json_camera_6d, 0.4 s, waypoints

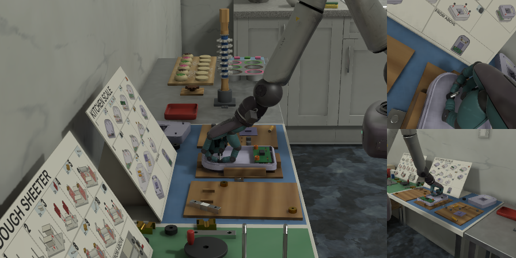R 72 93 1630, -3 94 34, -98 -10 20, 3, tips 18 34 106, 18 59 108, 7 45 64, -10 42 58, -22 41 52. Base. Camera 641, -2 -94 -33
{"arm": {"position": [0.072, 0.093, 1.630], "rotation": [-0.219, 0.321, -0.921, -0.975, -0.104, 0.195], "gripper": 0.003, "thumb": [0.018, 0.034, 0.106], "index": [0.018, 0.059, 0.108], "middle": [0.007, 0.045, 0.064], "ring": [-0.010, 0.042, 0.058], "little": [-0.022, 0.041, 0.052]}, "base": [0.000, 0.000, 0.000]}

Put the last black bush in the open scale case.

{"arm": {"position": [0.072, 0.093, 1.630], "rotation": [-0.218, 0.324, -0.921, -0.976, -0.096, 0.197], "gripper": 0.013, "thumb": [0.017, 0.027, 0.107], "index": [0.017, 0.067, 0.107], "middle": [0.007, 0.045, 0.070], "ring": [-0.010, 0.039, 0.062], "little": [-0.021, 0.039, 0.055]}, "base": [0.000, -0.001, 0.000]}
